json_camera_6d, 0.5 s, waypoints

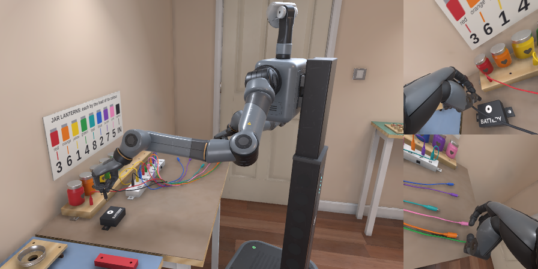R 102 89 1516, -1 95 31, -73 -22 65, 8, tips 17 29 108, 25 64 109, 6 44 75, -13 40 66. L -333 194 991, -7 95 31, 99 3 14, 0, tips 24 -45 121, 25 -63 124, 6 -35 75, -12 -33 68. Base. Camera 617, 1 -95 -31
{"right": {"position": [0.102, 0.089, 1.516], "rotation": [-0.686, 0.221, -0.693, -0.727, -0.215, 0.652], "gripper": 0.008, "thumb": [0.017, 0.029, 0.108], "index": [0.025, 0.064, 0.109], "middle": [0.006, 0.044, 0.075], "ring": [-0.013, 0.040, 0.066]}, "left": {"position": [-0.333, 0.194, 0.991], "rotation": [-0.119, -0.312, 0.943, 0.990, 0.031, 0.135], "gripper": 0.000, "thumb": [0.024, -0.045, 0.121], "index": [0.025, -0.063, 0.124], "middle": [0.006, -0.035, 0.075], "ring": [-0.012, -0.033, 0.068]}, "base": [0.000, 0.000, 0.000]}

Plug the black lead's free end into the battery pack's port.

{"right": {"position": [0.102, 0.089, 1.516], "rotation": [-0.686, 0.221, -0.693, -0.727, -0.215, 0.652], "gripper": 0.008, "thumb": [0.017, 0.030, 0.108], "index": [0.025, 0.064, 0.108], "middle": [0.006, 0.044, 0.074], "ring": [-0.013, 0.040, 0.066]}, "left": {"position": [-0.318, 0.218, 0.999], "rotation": [-0.119, -0.311, 0.943, 0.986, 0.077, 0.150], "gripper": 0.000, "thumb": [0.025, -0.055, 0.116], "index": [0.025, -0.055, 0.121], "middle": [0.006, -0.035, 0.075], "ring": [-0.013, -0.033, 0.068]}, "base": [0.000, 0.000, 0.000]}
